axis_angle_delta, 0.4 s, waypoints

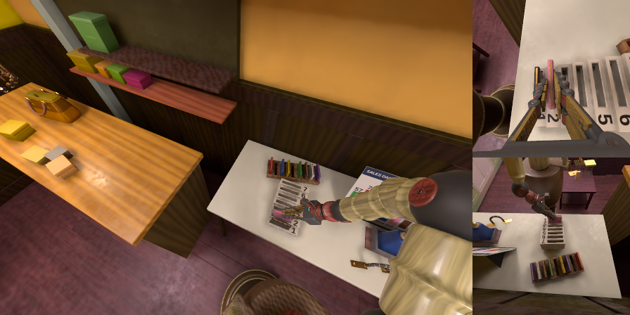R 398 256 122, -21 53 -82, 93 37 0, 12. Camera 30 245 971, 42 41 -81, 70 -72 0

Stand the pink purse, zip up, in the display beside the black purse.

position: -0.1 -0.1 -2.2; rotation: -0.56 -0.39 0.73 0.1; gripper: 0.9
